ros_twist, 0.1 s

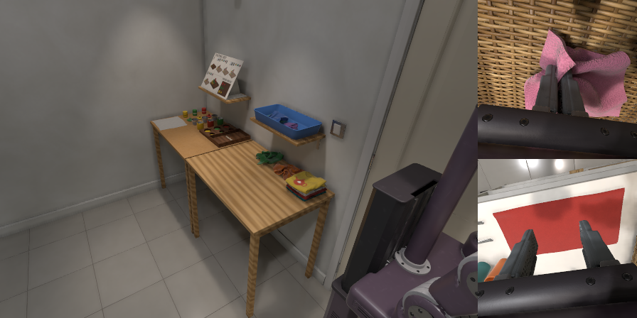R 330 -231 316, 0 0 -100, 0 100 0, 58. L 468 186 140, 7 0 -100, 0 100 0, 8. Base. Camera 92 -703 951, -72 48 -50, 54 84 2

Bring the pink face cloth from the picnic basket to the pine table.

right_twist: {linear: {x: 0.000, y: 0.000, z: 0.000}, angular: {x: 0.00, y: 0.00, z: 0.00}}
right_gripper: {position: 0.058}
left_twist: {linear: {x: -0.010, y: 0.004, z: 0.185}, angular: {x: 0.02, y: -0.07, z: 0.00}}
left_gripper: {position: 0.004}
cmd_vel: {linear: {x: 0.000, y: 0.000}, angular: {z: 0.00}}
